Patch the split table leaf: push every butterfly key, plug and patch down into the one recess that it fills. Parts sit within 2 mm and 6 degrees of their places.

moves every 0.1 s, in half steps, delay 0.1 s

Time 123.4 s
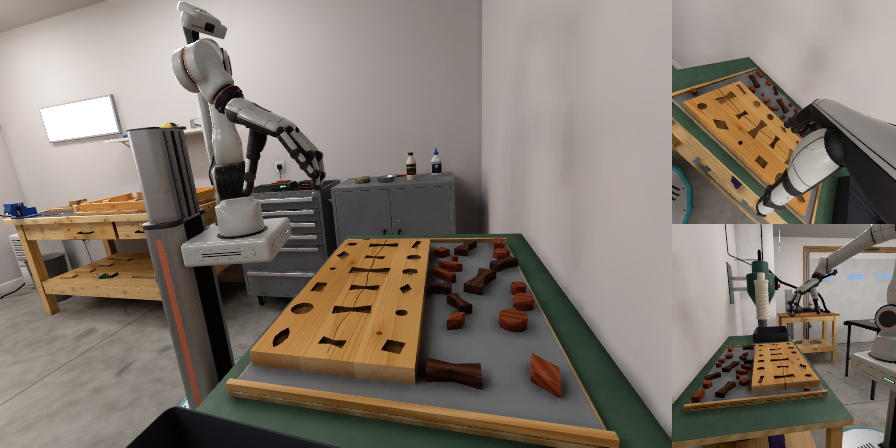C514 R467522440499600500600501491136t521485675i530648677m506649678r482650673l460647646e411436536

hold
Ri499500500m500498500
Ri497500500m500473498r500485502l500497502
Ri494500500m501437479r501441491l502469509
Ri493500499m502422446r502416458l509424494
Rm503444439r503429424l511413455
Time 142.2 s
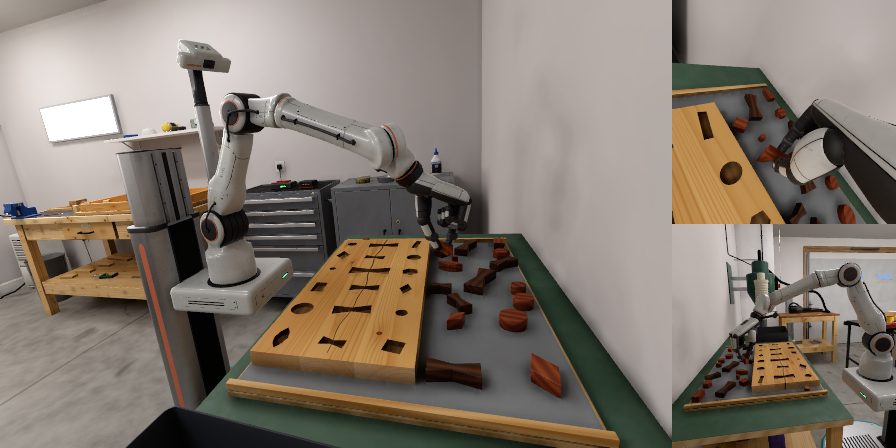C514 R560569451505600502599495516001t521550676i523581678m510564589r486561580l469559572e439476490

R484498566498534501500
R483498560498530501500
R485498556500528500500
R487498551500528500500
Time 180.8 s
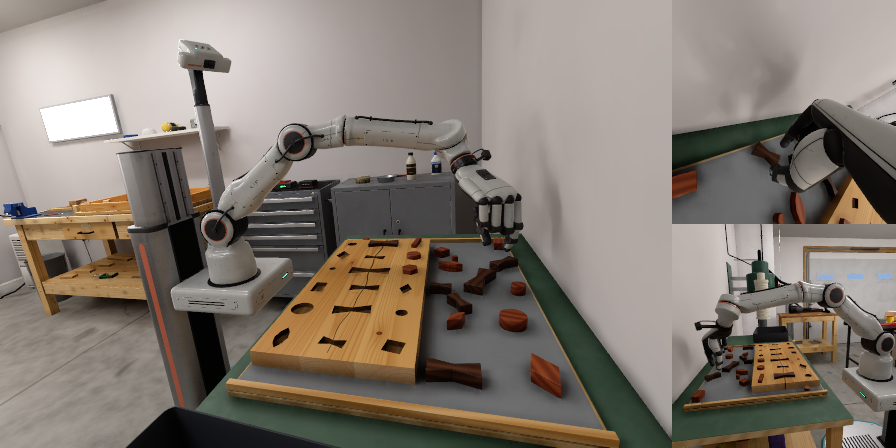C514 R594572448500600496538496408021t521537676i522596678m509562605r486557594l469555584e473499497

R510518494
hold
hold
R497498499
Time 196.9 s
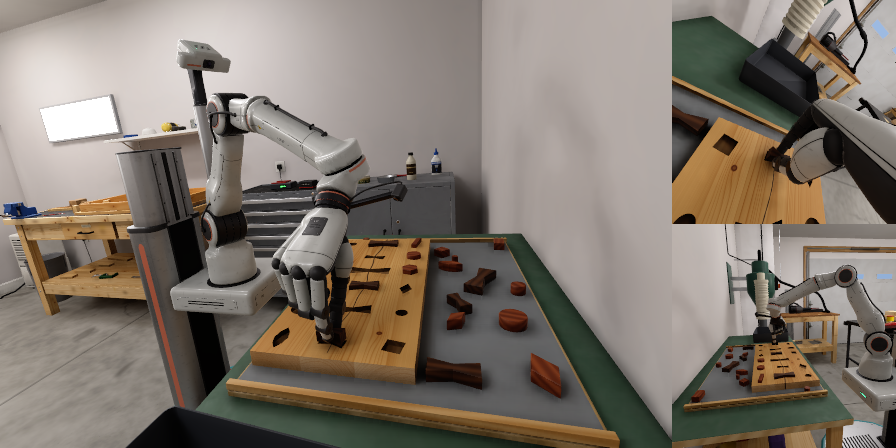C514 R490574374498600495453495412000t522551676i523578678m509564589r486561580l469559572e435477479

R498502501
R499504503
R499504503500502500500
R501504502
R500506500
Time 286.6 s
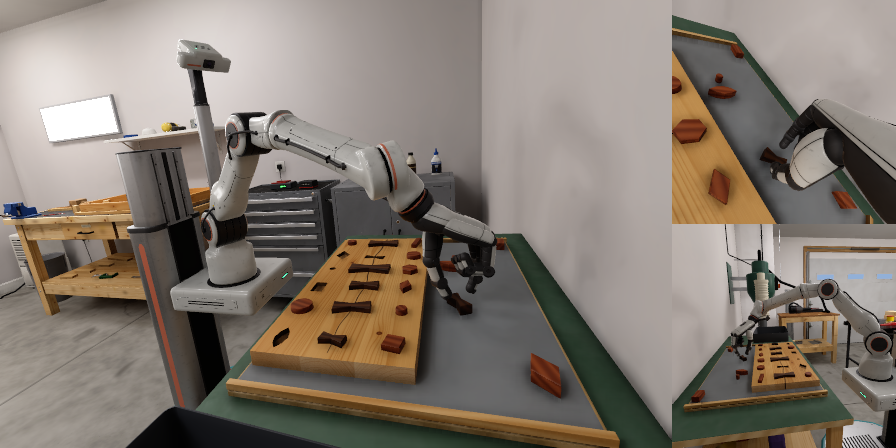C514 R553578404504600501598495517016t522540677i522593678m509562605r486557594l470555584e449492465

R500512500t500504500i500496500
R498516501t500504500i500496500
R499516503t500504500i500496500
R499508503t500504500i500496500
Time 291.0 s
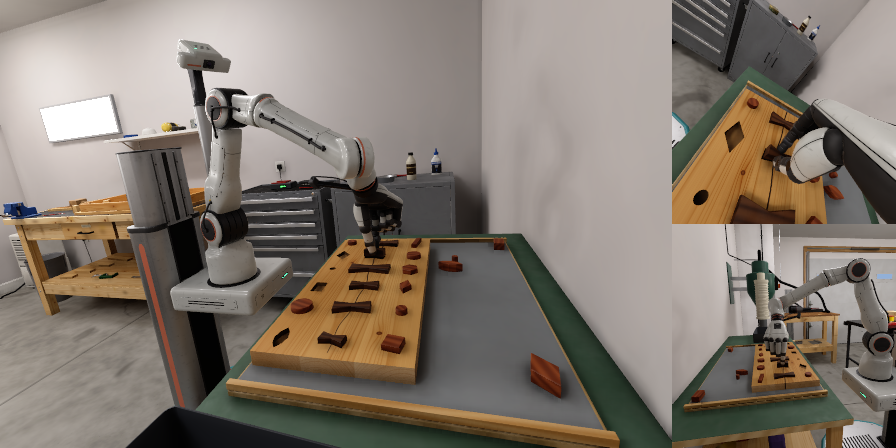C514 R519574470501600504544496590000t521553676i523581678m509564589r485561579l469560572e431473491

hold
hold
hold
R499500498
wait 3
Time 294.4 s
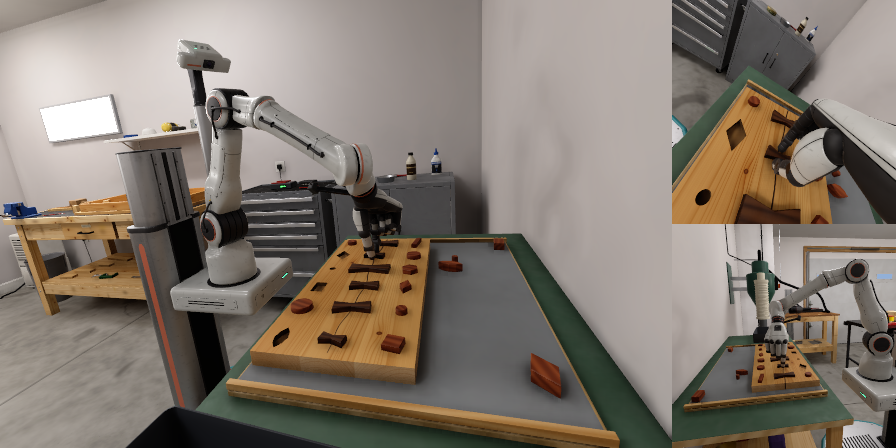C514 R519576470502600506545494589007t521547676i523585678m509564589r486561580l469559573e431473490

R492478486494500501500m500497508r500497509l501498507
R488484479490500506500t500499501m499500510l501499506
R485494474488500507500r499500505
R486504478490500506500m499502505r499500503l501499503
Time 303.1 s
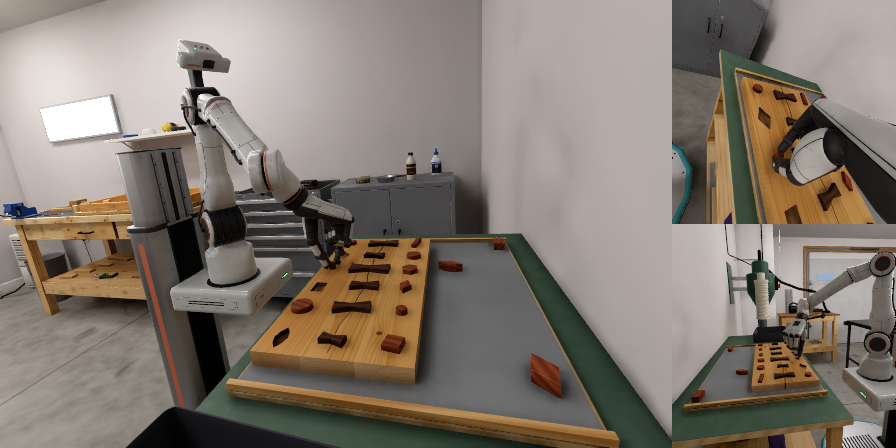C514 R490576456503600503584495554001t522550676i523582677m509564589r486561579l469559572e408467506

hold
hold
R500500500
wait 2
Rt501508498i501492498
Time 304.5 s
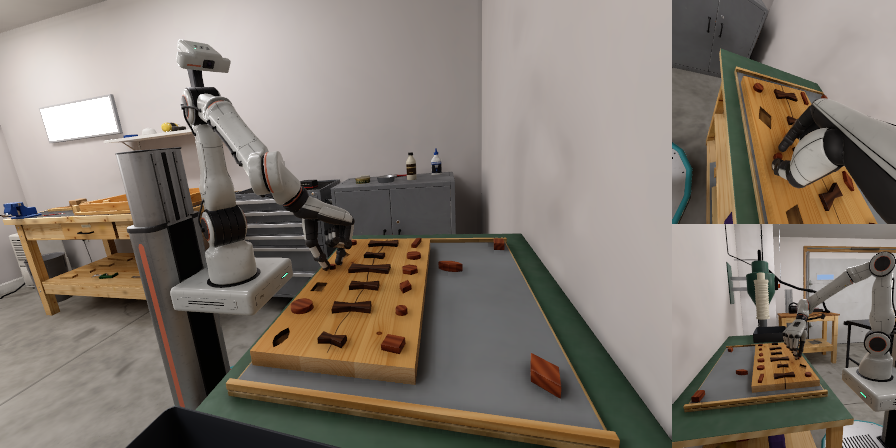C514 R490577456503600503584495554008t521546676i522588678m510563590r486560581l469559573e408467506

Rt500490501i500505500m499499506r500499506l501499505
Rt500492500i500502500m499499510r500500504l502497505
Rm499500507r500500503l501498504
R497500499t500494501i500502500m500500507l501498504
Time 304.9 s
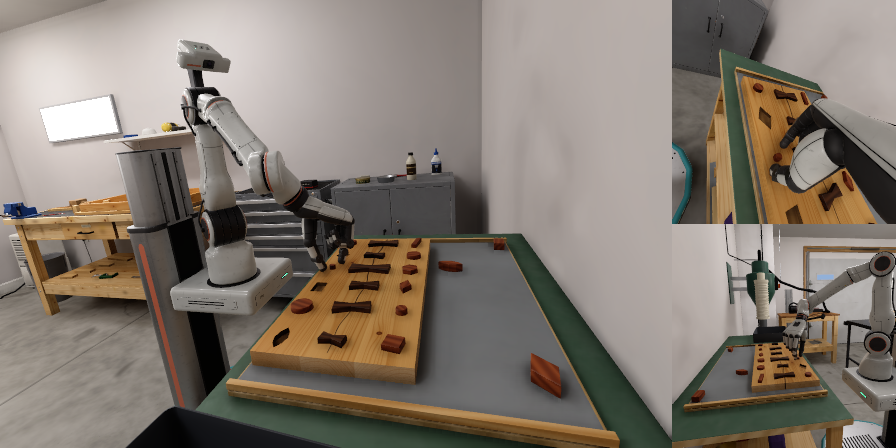C514 R490577456503600503584495554021t521536676i522594678m509561600r486557588l470556580e408467506

R497490499r500500503
R497480499r500500503l500501502
R490478494497500504500t500503500r500500503
R483482489495500507500t500505500l500501502
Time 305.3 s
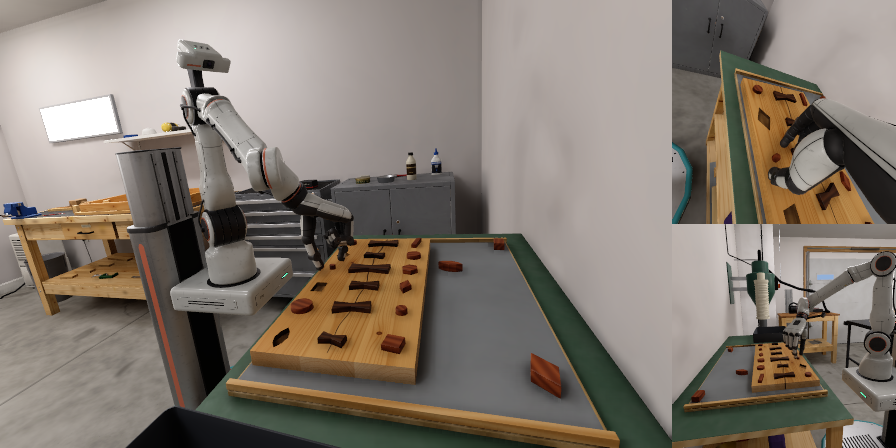C514 R490575456503600503584495554027t521531677i522596678m509561605r486557591l470554583e407467507

R476490486493500508500
R475500484491500509500t500503500
R483510489495500507500
R491512496
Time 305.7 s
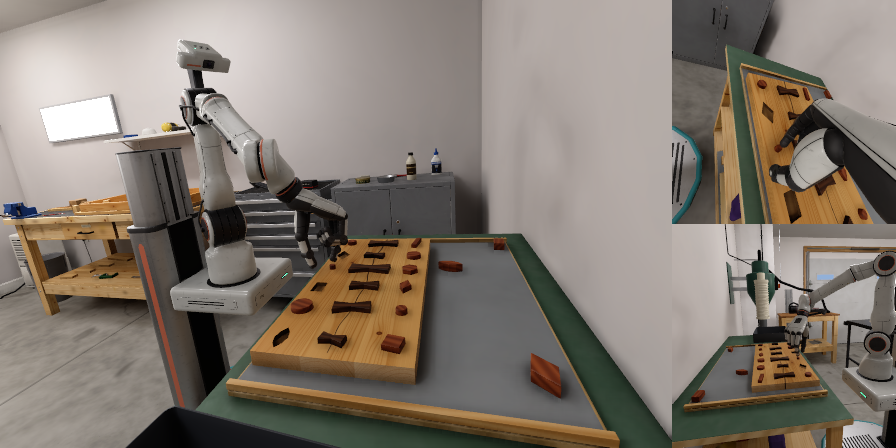C514 R484573453497600498584504554022t521536677i522597678m509561605r486558593l470555585e406467509

R496508497499500503500
Ri499500500
Ri499499500
R498506501
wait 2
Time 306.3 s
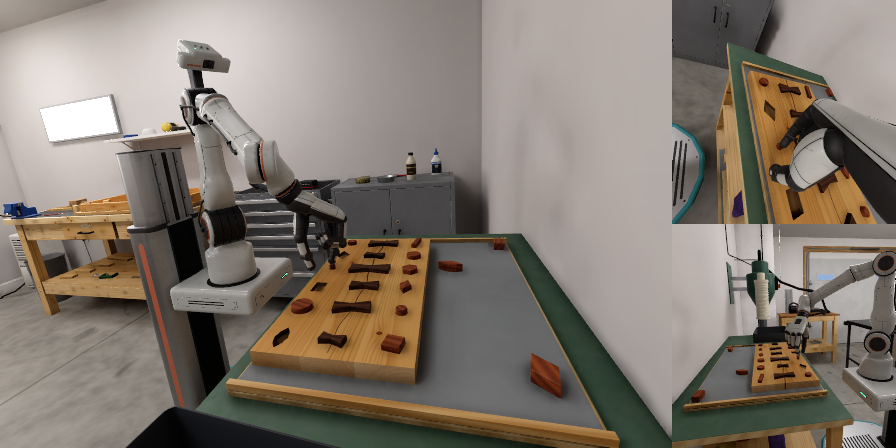C514 R484574453496600498584504554021t522537677i521596678m509562605r486558593l470555585e406467509

R504492500
R515482503500504500500
R543478511500510500500
R567482518500514500500
R587490520501518497500
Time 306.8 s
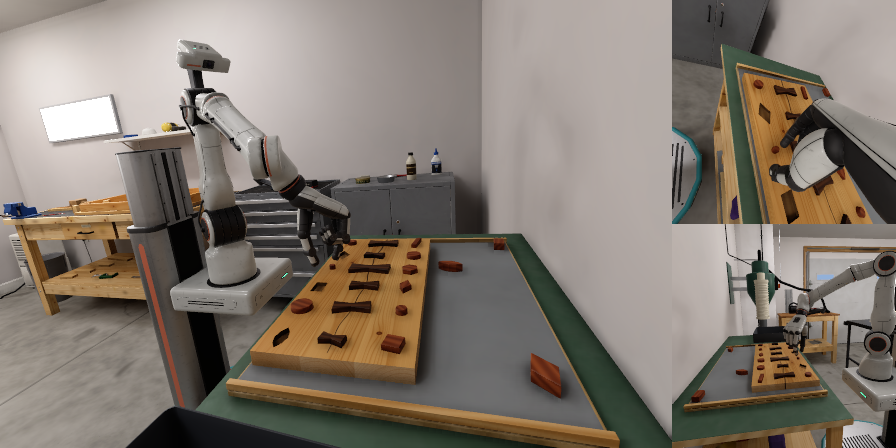C514 R488571453496600498586505551021t522537677i521596678m509561605r486558593l470555585e406467509

R598496524500522496500
R600496524500524496500
R599498525499522494500
R601498526501522493500
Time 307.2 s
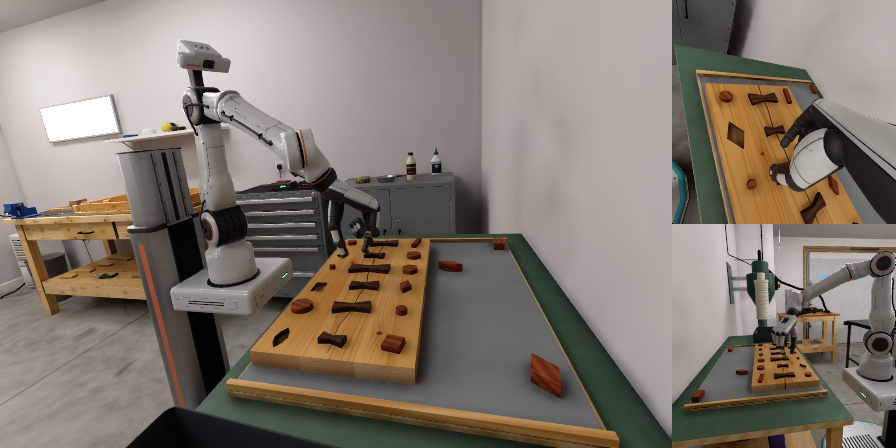C514 R508570458495600499593505537021t521537677i521596678m509561605r486558593l470555585e410467505

R599498525501522493500
R599496525501524493500
R600496524498524492500
R601498526498522492500
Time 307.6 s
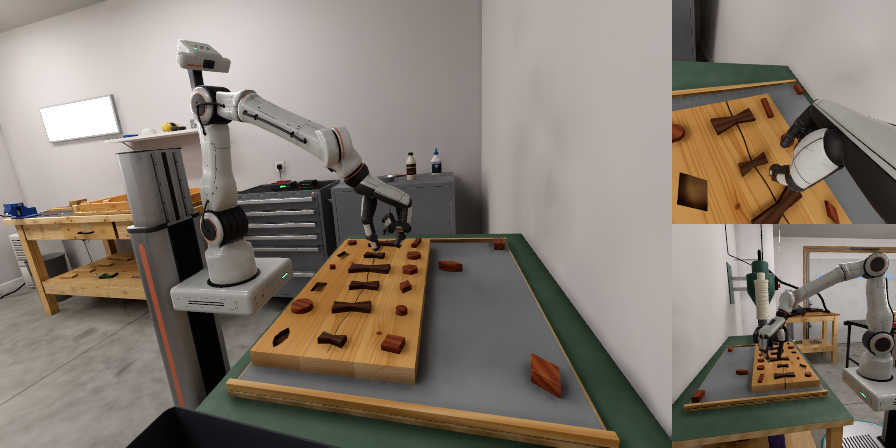C514 R527570463496600500597504524021t521537677i521596678m509561605r486558593l470555585e418468501

R599498525501522493500
R600496524499524494500
R601496526498524492500
R602498528498522492500
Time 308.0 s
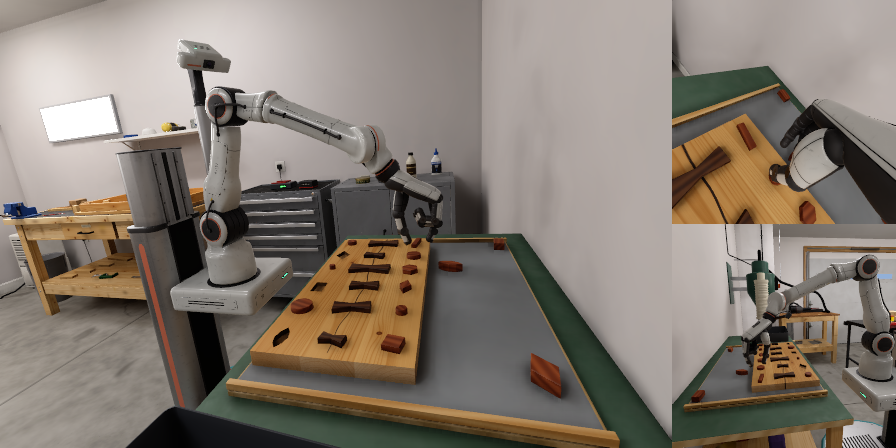C514 R552570469498600500600502504021t521537677i521596678m509561605r486558593l470555585e430471499

R599498525499522494500
R599498525499522494500
R601496526499524494500
R600496524499524494500
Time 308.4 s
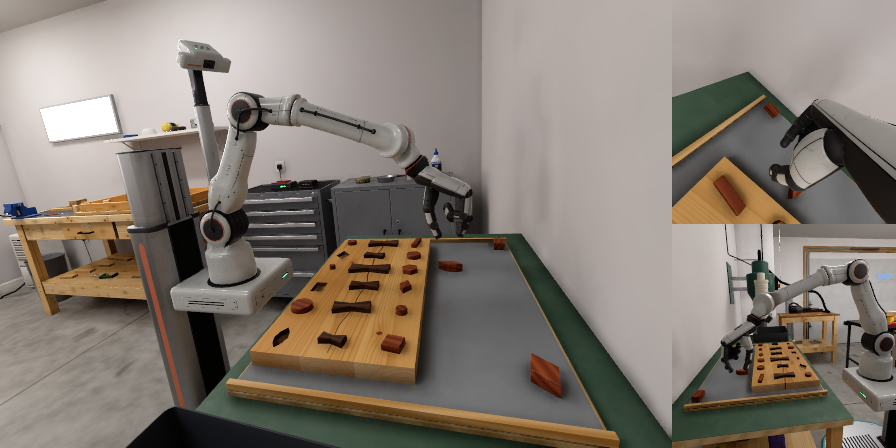C514 R575570474500600500599500487021t521537677i521596678m509561605r486558593l470555585e444477499

R600496524496522493500
R600500524496522493500
R597504526497522495500
R580514520497518495500
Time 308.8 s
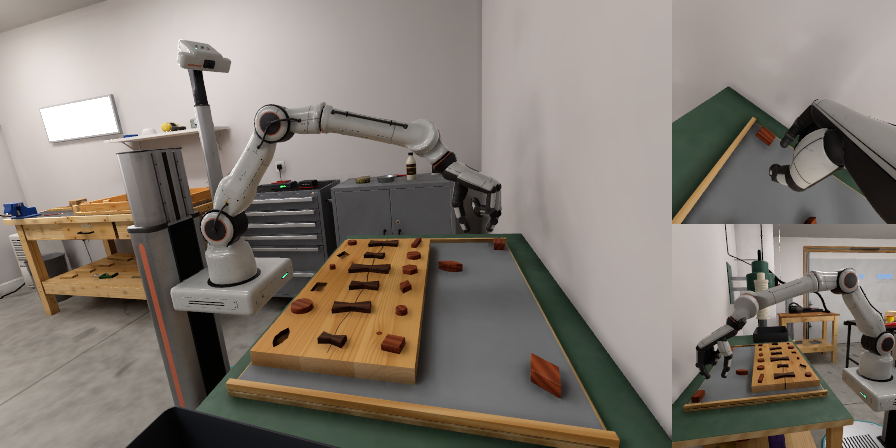C514 R594570479502600499596498473021t521537677i521596678m509561605r486558593l470555585e461487501

R558524514497514495500
R531524506
R512518500
R501508497
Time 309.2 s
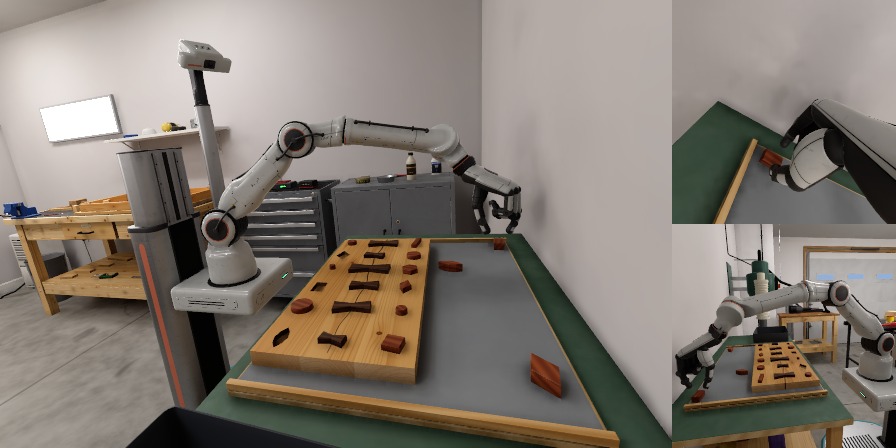C514 R610575483503600498592496461021t521537677i521596678m509562605r486558593l470555585e473498503

hold
hold
R497496499
hold
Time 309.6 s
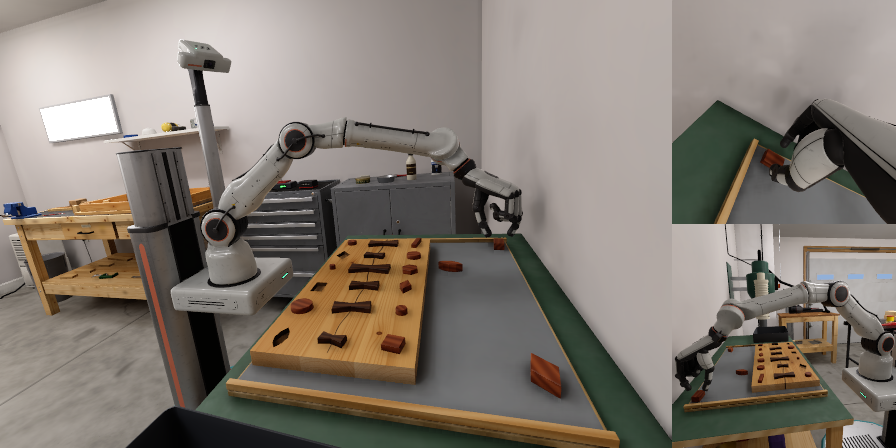C514 R611576483504600497592495461021t521537677i521596678m509561605r486558593l470555585e473498503

hold
R499514498500502500500t500501500i500498500
R498528497t500504500i500497500
R499532498t500504499l500500499
R497520499t500508498i501493498m500500498r500500498l500500498
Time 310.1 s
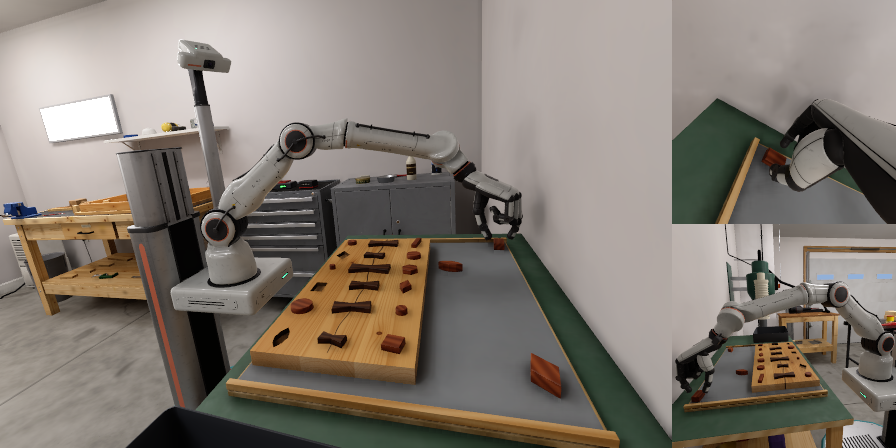C514 R611578483504600497592495460020t522537677i521596678m509561605r486558593l470555585e474499503

R497508499t500502500i500498500m500500501r500499500l501500500
R497500499t500504499i500496499m500500499r500500499l501500499
Rt501507499i501493499m500500496r500500496l501501496
Rt501511497i502489497l501500496
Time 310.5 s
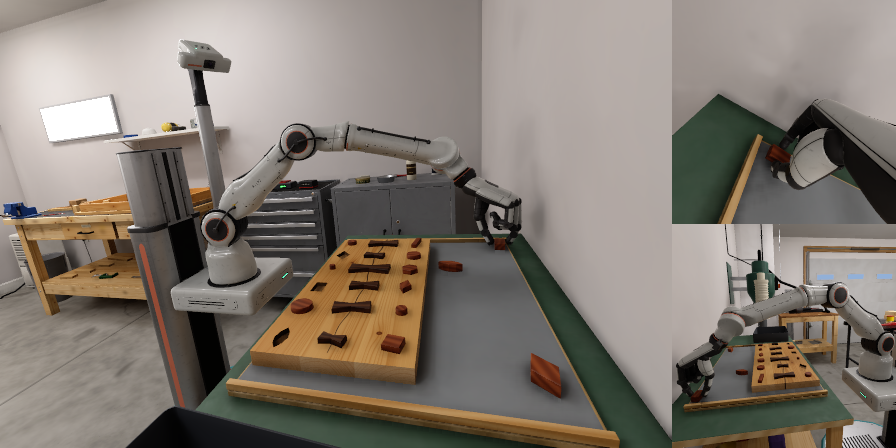C514 R611582483504600497591495460012t522543676i522592678m509561605r486557593l470555584e474499503

Ri501491498m500500495r500500496l501501496
Rt500510498m500500495r500500496l501501497
Rt500509498i500491498r499501496l500501497
Rm500500496r499501496l500501497
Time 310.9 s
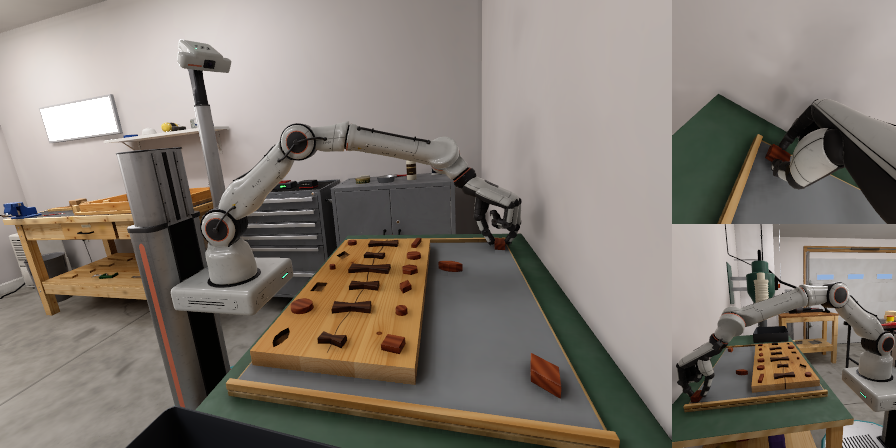C514 R611582483504600497591495460009t522546676i522589677m509562598r486557587l471557579e474499503

Rt501510498i501490498m500500496r499501496l500501497
hold
R497490499i502489497m500500496r500501497l500501497
R497476499
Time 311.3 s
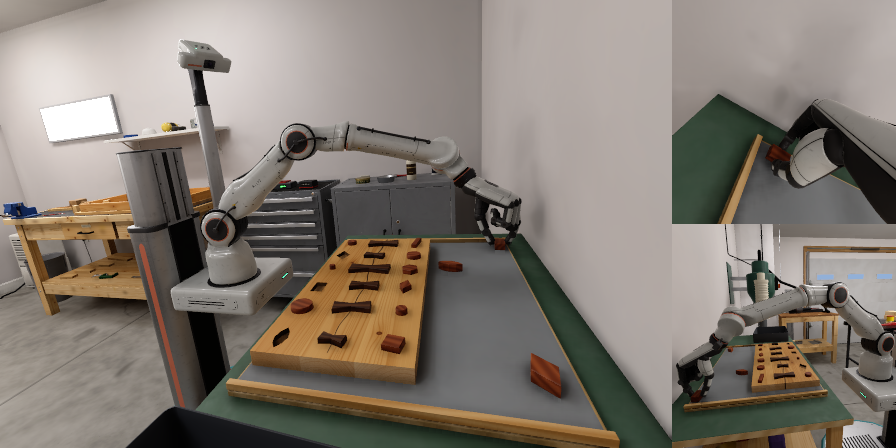C514 R611582483504600497591495460008t522546676i522589678m510562593r486558583l470558575e474499503

R490456494502500499500t501510497m500501497r500502498l500501498
R475438489
R450442480i501490497m500502499r499502499
R421462468500498500500
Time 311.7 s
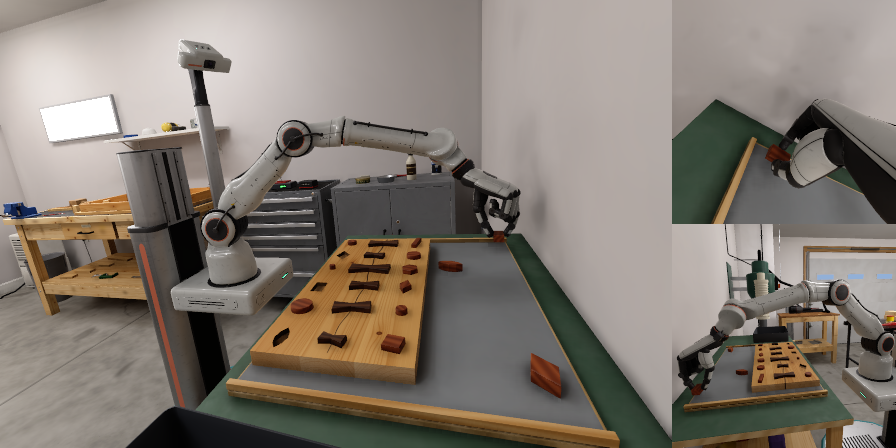C514 R609574482505600498591495460009t522546676i522589678m510563590r486560580l469559573e471496502

R403484460
R400494460501498502500
R399498458499496503500
R400500460
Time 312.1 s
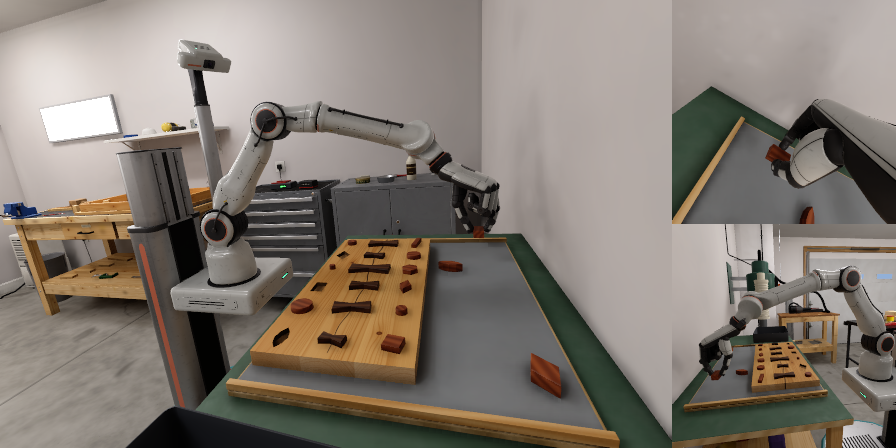C514 R590569475506600497592494461009t522546676i522589678m510564589r485560580l469559573e454482501

R398500460501498502500
R398500460501498502500
R399500458
R399500458500498504500
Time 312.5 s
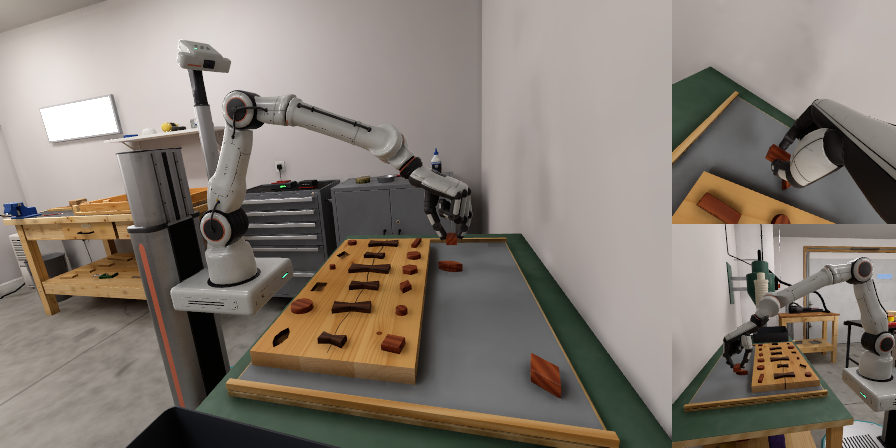C514 R571569467506600497593493463009t522546676i522589678m510564589r485560580l469559573e437473501

R400498460500496504500
R397498459
R397498459501496502500
R400500460
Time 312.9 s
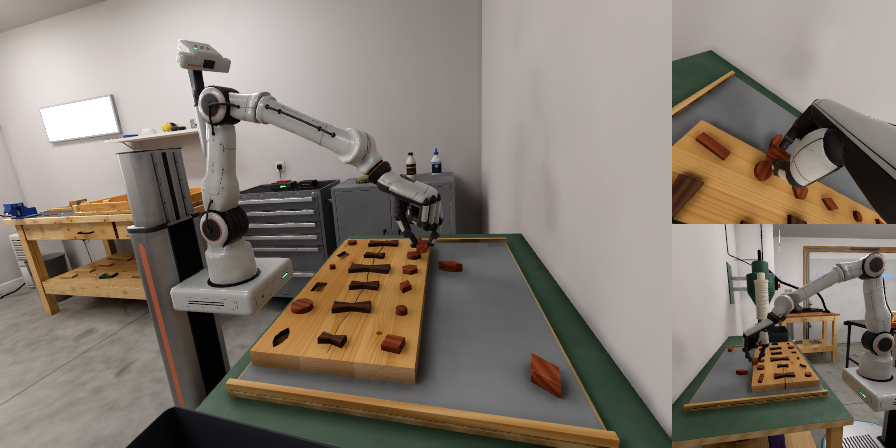C514 R546569457506600497593493465009t522546676i522589678m510564589r485560580l469559573e421469503

R402500459
R402500459500498504500
R399500458499496503500
R400500460
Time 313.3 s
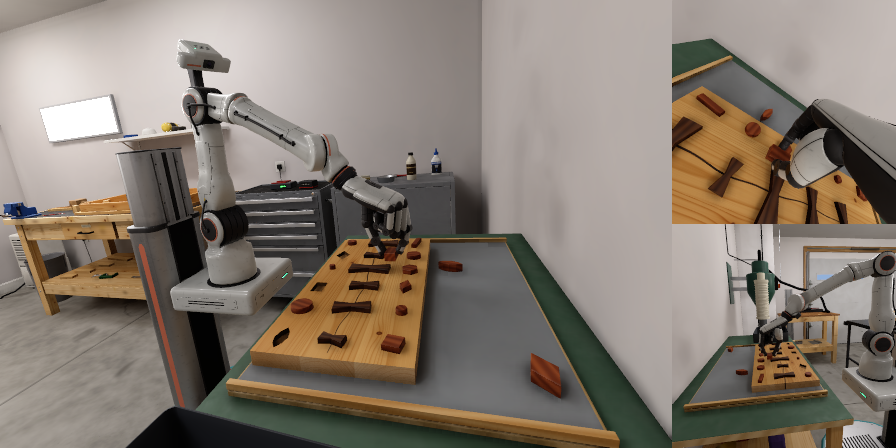C514 R525569448506600497594493467009t522546676i522589678m510564589r485560580l469559573e407467508

R400500460499496503500
R399500458
R402500459502498503500
R402502459502498503500
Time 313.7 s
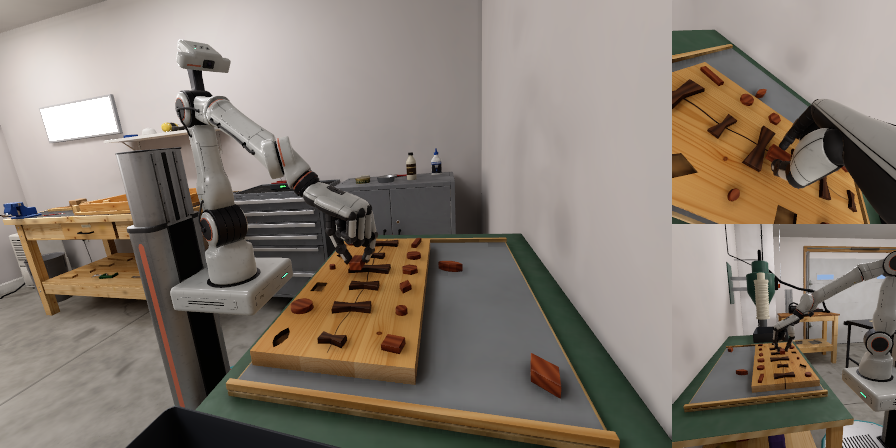C514 R503569439507600497595492469009t522546676i522589678m510564589r485560580l469559573e399468516

R412510462500498504500
R431520470500498504500
R457524480500498504500
R478522489
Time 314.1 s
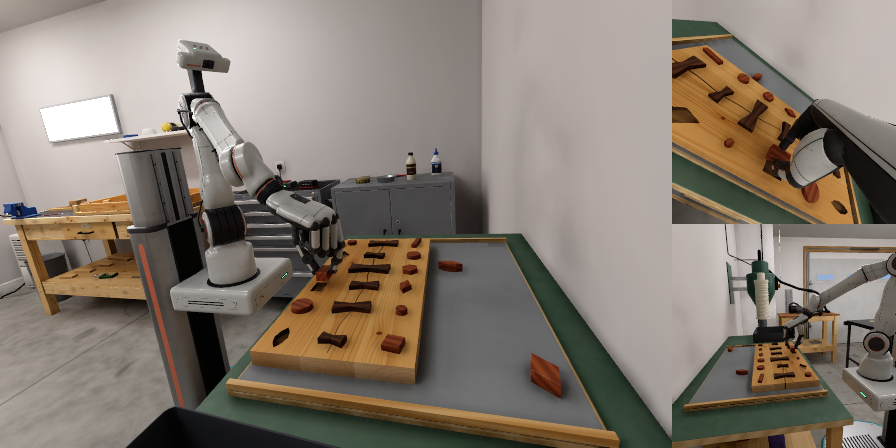C514 R484571432507600497595493470009t522546676i522589678m510564589r485560580l469559573e399468521

R495512496
R499504498
R500500500
hold
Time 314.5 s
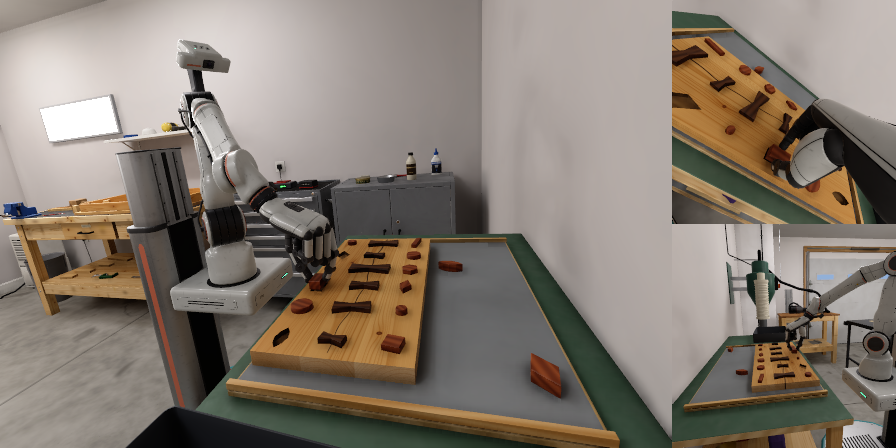C514 R481574430505600498595494471009t522546676i522589678m510564589r485560580l469559573e400468519

hold
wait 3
R502500499
hold
hold
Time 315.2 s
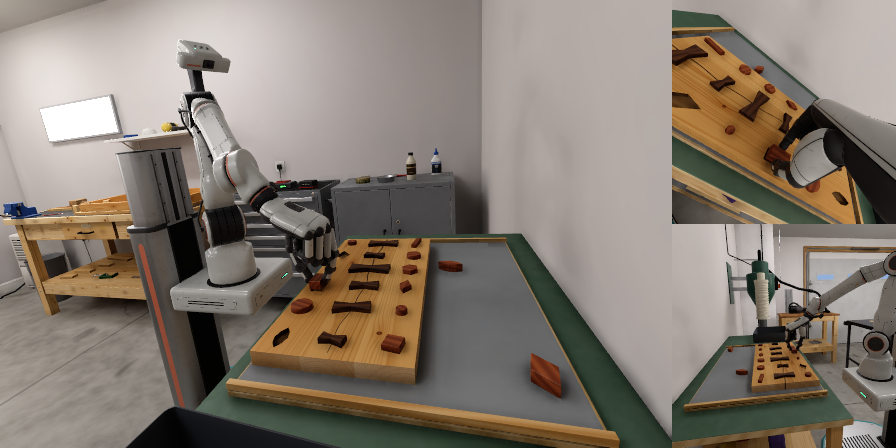C514 R482574430505600497595494471009t522546676i522589678m510564589r485560580l469559573e400468519

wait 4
R499502503
R499504503502498499500
R500504500
R500506500
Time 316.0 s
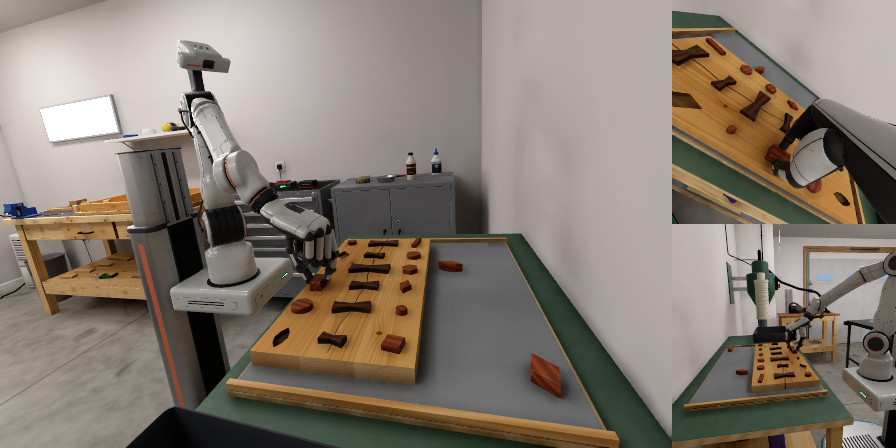C514 R482575431505600498596494472009t522546676i522589678m510564589r485560580l469559573e401468519

R500508500
R500508500
hold
hold
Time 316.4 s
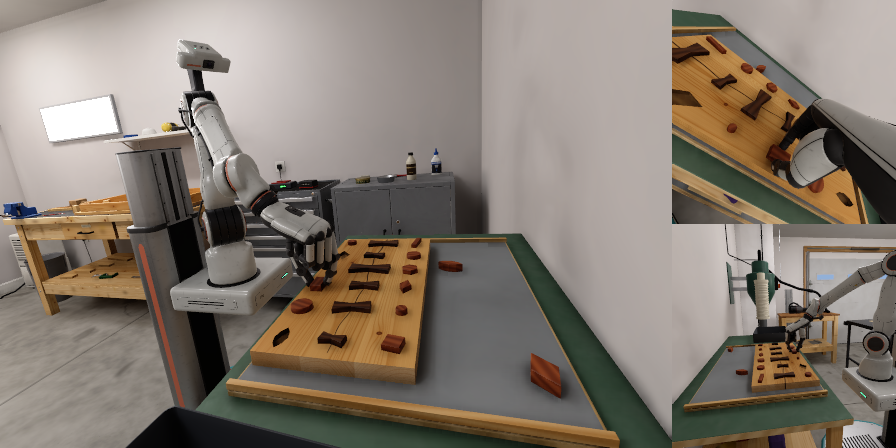C514 R482577431505600498596494472009t522546676i522589678m510564589r485560580l469559573e401468517

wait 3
Rt501505499i501495499
Rt501500500i500499500
Rt500499500i500501500
Rt500498500i500501500
Rt500498500i500502500
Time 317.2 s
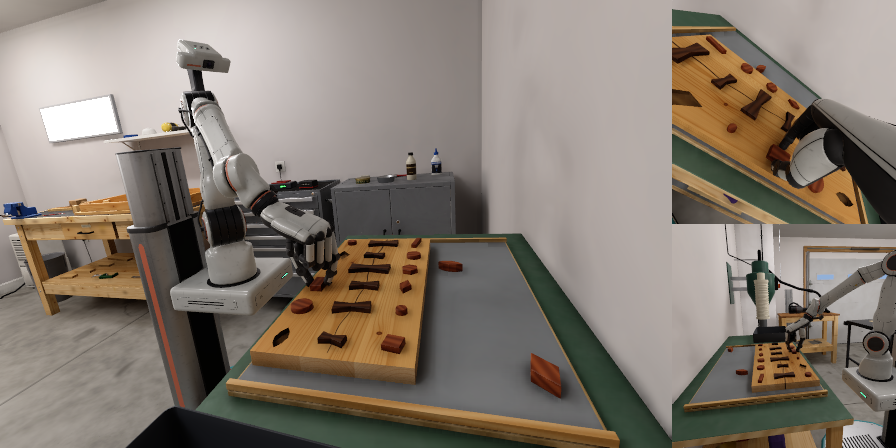C514 R482576431505600498596494472011t522545676i522590678m510564589r485560580l469559573e401468518

Rt500497500i500502500
hold
Rt500497500i500500499
Ri500499500
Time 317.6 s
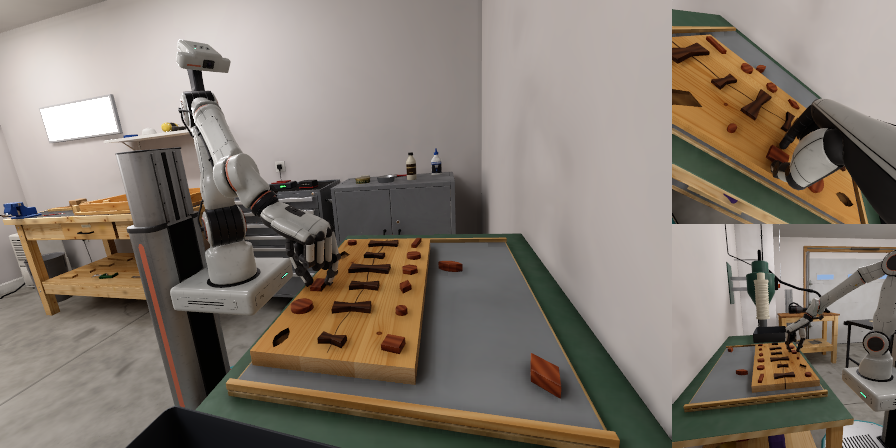C514 R482576431505600498596494472015t522542676i522593678m510564589r485560580l469559573e401468518

Rt500498500
R498494501t500494500i500503500m500498504r501499502l500498503
R498486501t500493501m500497506r501496505l500497504
R494478501499500503500t500496501m499499511r501498508l500497508
R487478505502500508500i500502501m499500509r500499506l500500505
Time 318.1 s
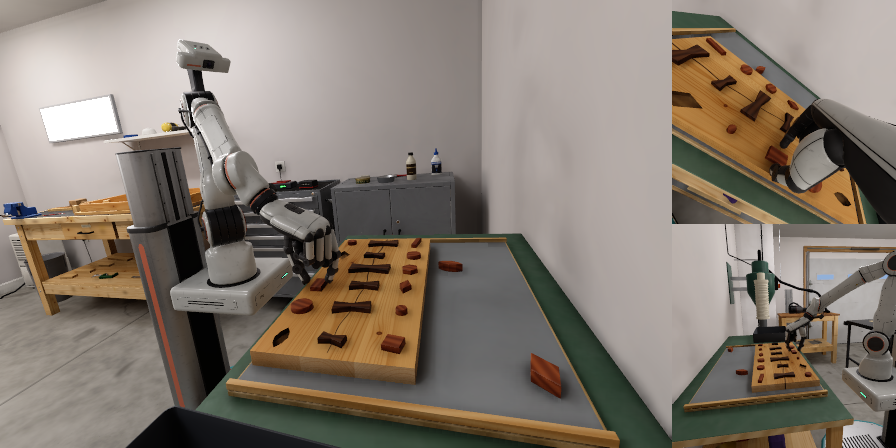C514 R481575431505600498596494472021t521536676i522595677m510561594r486558584l468557576e401468518

R479486507504500511500t500501500r500500504l501500503
R474498507505500513500m500500503r499500503l501500502
R476506506504500511500m500500503r500500503l501500502
R486512503m500500503r500500503l501500502
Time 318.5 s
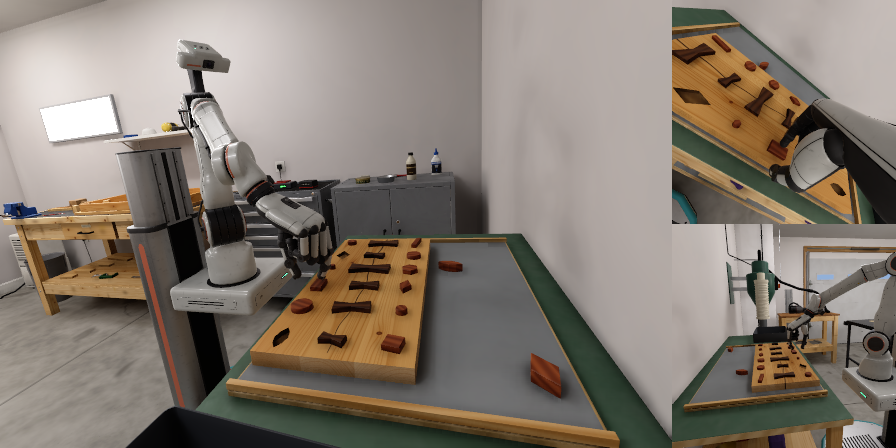C514 R477572432498600500596502472022t521536677i522597679m509561601r486557589l469556580e400468521

R494510501m500501503r500500503l501500502
R498506501r500500503
R500506500499500503500l500499502
Ri499499499m500500501
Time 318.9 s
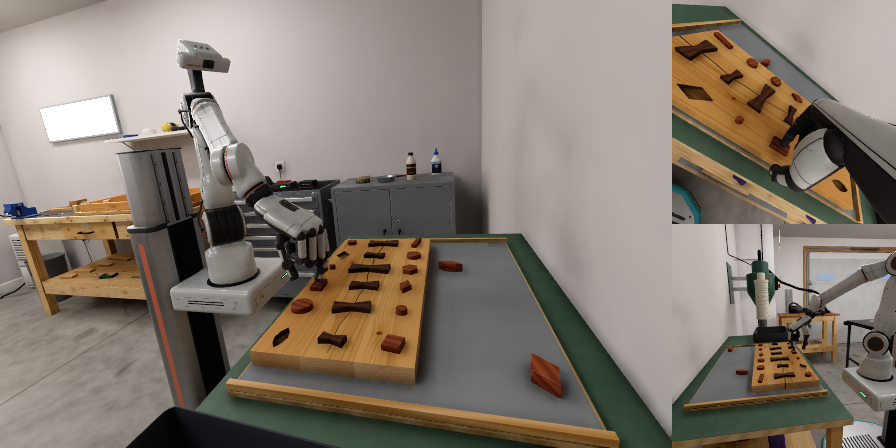C514 R475574433496600501596504471022t521536677i522597678m509562605r486557593l470556583e400468521

hold
R498504501
R498504501
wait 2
R505492502501498502500i499500501
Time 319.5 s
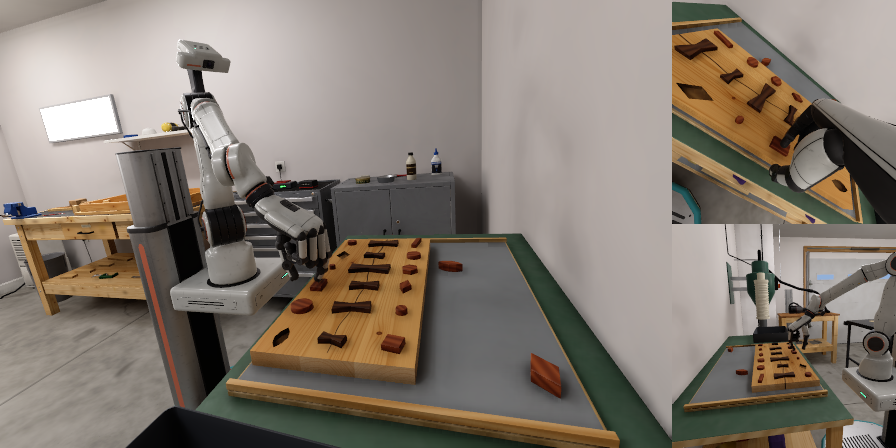C514 R475574432496600501596504471021t521536677i521596677m509562606r486557594l469555584e400468521

R516482505501494502500
R540480510500486500500
R563484515501476497500i501499500
R582490516500472496500
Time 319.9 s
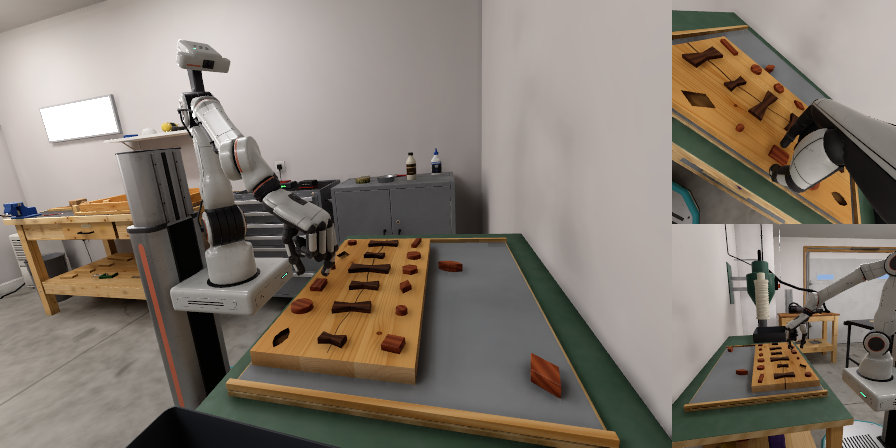C514 R481571434495600500598505479022t522536677i521597679m509562606r486557594l469555584e400468519

R593496519500468496500
R598500521500466496500
R598500521502468495500
R597498522502468495500
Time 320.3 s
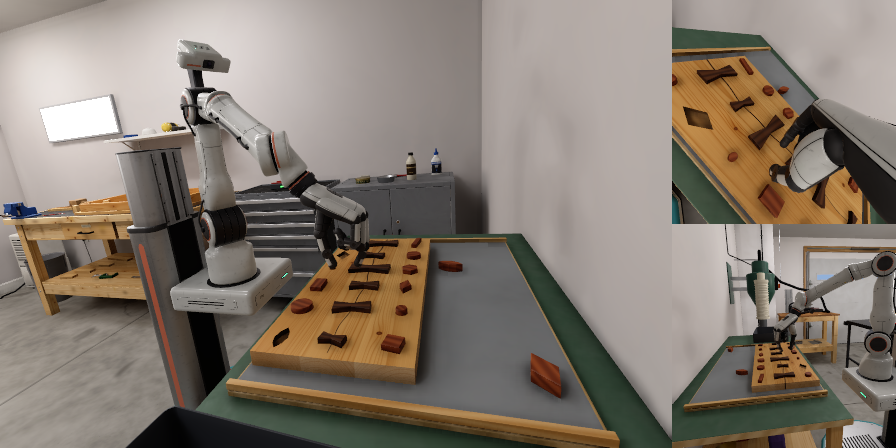C514 R501570438496600499600504503021t522536677i522596679m509562606r486557594l469555584e407467508

R596498520501466493500
R596498520502466492500
R596498520503468494500
R597498522502468495500
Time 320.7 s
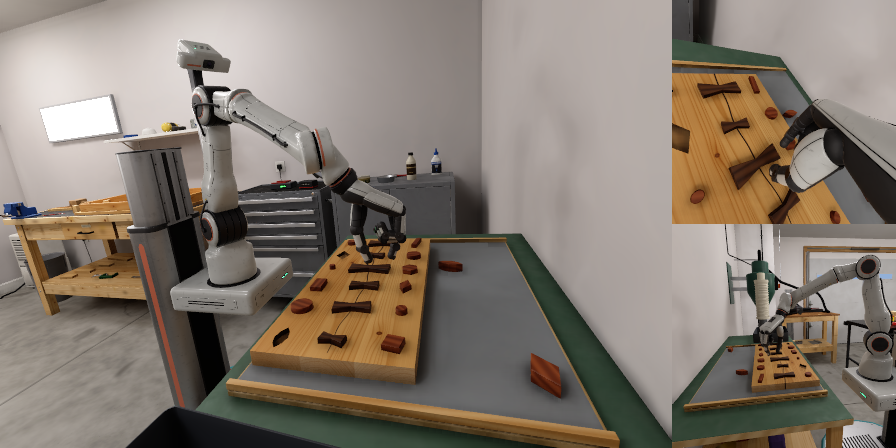C514 R522570443499600500596501528021t522536677i522596679m509562606r486557594l469555584e420469496

R597500522502468495500
R596498520503468494500
R596498520503466494500
R598500519503466494500
